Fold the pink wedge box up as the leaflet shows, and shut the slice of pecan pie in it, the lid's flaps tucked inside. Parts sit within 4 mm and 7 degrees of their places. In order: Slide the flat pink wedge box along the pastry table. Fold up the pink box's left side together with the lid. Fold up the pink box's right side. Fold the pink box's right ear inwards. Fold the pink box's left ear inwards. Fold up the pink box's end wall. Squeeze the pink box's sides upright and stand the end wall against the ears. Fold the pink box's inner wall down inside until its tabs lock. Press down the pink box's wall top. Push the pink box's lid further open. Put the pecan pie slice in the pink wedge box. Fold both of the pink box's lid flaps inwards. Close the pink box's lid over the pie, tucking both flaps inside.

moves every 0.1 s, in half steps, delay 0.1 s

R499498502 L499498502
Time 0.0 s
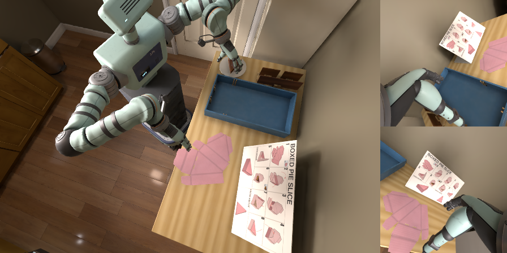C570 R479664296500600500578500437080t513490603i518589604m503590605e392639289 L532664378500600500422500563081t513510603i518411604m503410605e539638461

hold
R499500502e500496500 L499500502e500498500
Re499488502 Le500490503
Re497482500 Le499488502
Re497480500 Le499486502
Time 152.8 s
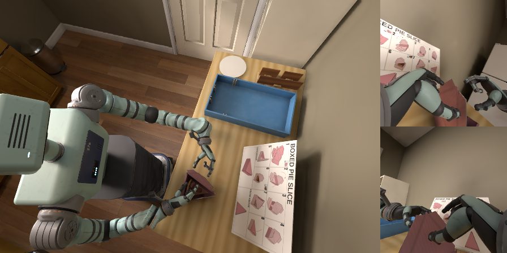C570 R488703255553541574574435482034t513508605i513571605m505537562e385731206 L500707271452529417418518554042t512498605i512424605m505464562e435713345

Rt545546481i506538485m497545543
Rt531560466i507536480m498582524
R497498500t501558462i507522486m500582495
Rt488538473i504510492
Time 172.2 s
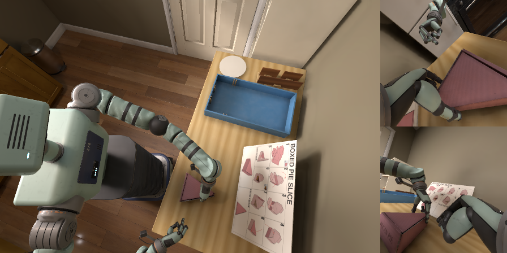C570 R478718219539562568583445502000t518537568i515540604m505537562e380690153 L502731248500600500517500599046t513501605i513422606m505463562e454683319

Lt500500499i500499500m500500501
Lt500498500i500502500
Lt500494500i500507500m500500499
Lt500498501i500499500m500500501
Lt500493500i500503500m500500499
Lt501489500i501508500m500500497
Lt501485499i501513500m500500497
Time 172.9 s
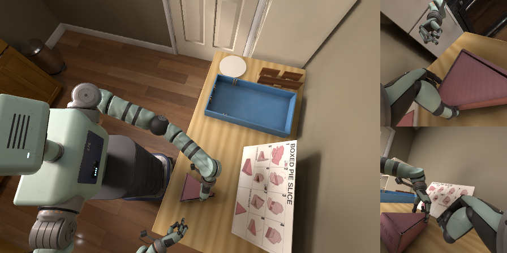C570 R478718219539562568583445502000t518537568i515540604m505537562e380690153 L502731248500600500517500599038t513495605i513426606m505463562e454683319

Lm500500497
Lt500486499i500513499m500500497
Li501513499
Lm500500497
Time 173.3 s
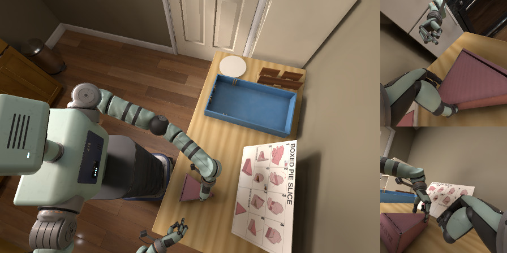C570 R478718219539562568583445502000t518537568i515540604m505537562e380690153 L502731248500600500517500599033t512491605i513429606m505463557e454683319

hold
hold
Lm500500498
hold
hold
Lt501486499m500499499
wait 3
Lt500493500i500507500
Lt500501500i500501500
Li500499500
L498496503t500501500i500498500
Lt500502500i500498500
Lt500503500i500498500
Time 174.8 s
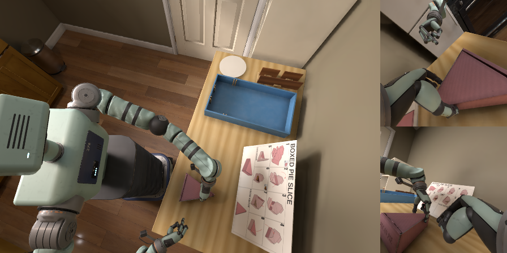C570 R478718219539562568583445502000t518537568i515540604m505537562e380690153 L502731248500600500517500599037t512493605i513426606m505462553e454683319

Lt500508500i500493500m500501503
Lt500508500i500494500m500501506
Lm500501506
Lm500500505
Lm500500504
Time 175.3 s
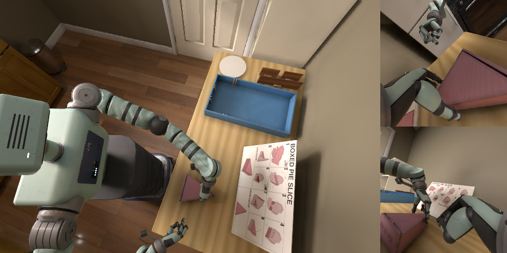C570 R478718219539562568583445502000t518537568i515540604m505537562e380690153 L502731248500600500517500599047t512501605i513420606m505464558e454683319

hold
hold
L496482502t500502500i500498500
L496468502t500504500i500496500
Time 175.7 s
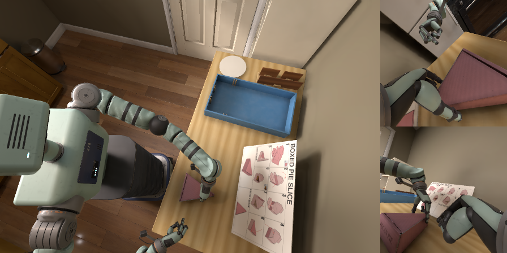C570 R478718219539562568583445502000t518537568i515540604m505537562e380690153 L502731248500600500517500599048t512502605i513419606m505464562e454683319

L496460505i500496500
L495456506500502500500t500503499i500497499
L493442512t500503499i500497499
L493426520
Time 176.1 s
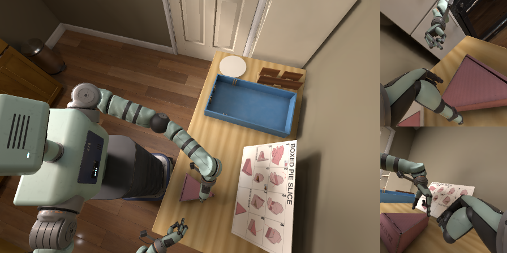C570 R478718219539562568583445502000t518537568i515540604m505537562e380690153 L502723249500600500517500598054t512506605i513415605m505464562e455681321

L492416524t500504499i500497499
L491418526
L492448517
hold
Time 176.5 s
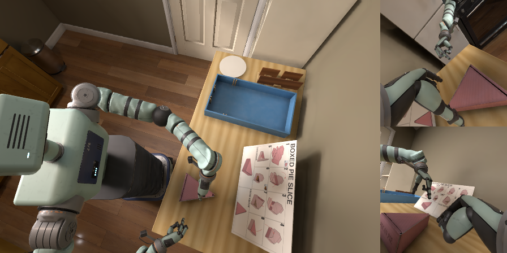C570 R478718219539562568583445502000t518537568i515540604m505537562e380690153 L500707253500600500518500598060t512510603i512412604m505464562e458677328

hold
hold
hold
hold
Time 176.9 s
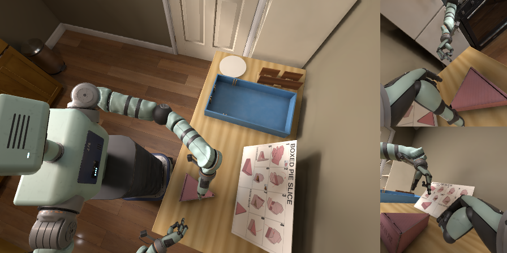C570 R478718219539562568583445502000t518537568i515540604m505537562e380690153 L500705254500600500518500598061t512511603i512411604m505464562e459676328

hold
hold
hold
hold
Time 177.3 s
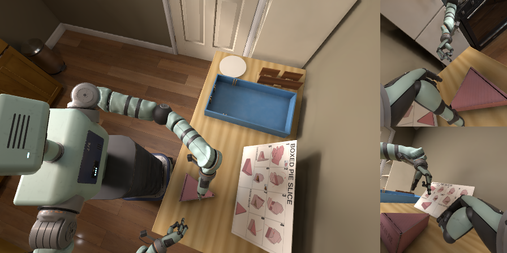C570 R478718219539562568583445502000t518537568i515540604m505537562e380690153 L500705254500600500518500598061t512511603i512411604m505464562e459676328

hold
hold
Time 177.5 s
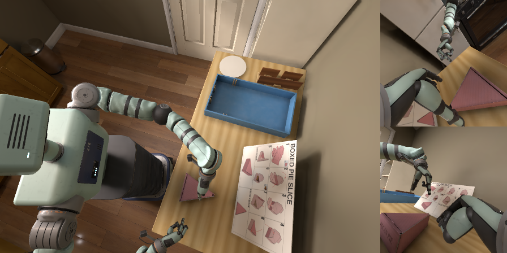C570 R478718219539562568583445502000t518537568i515540604m505537562e380690153 L500705254500600500518500598061t512511603i512411604m505464562e459676328

hold
hold
hold
hold
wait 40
done
